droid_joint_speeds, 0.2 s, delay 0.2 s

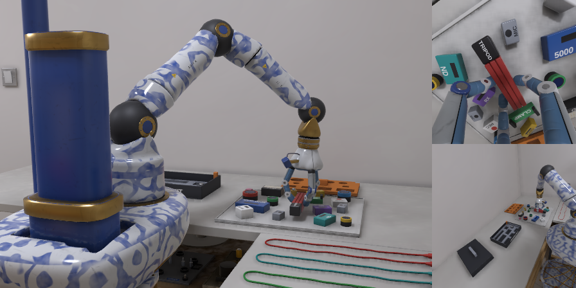R joints 23 47 -33 95 34 52 -101, 409 -339 50, 0 7 -100, 86 52 3, 33, tips 0 -23 146, 23 14 147, -21 10 145. Torso joints 527. Base. Camera -862 -522 401, 93 32 -15, 33 -94 -1

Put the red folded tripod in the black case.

[-0.68, -0.27, -0.25, 0.39, 0.18, -0.14, 0.88, 0.87, 0.000, 0.000, 0.000, 0.006, -0.003, 0.002, -0.004, 0.006, 0.000, -0.003, 0.000, 0.000, 0.00]
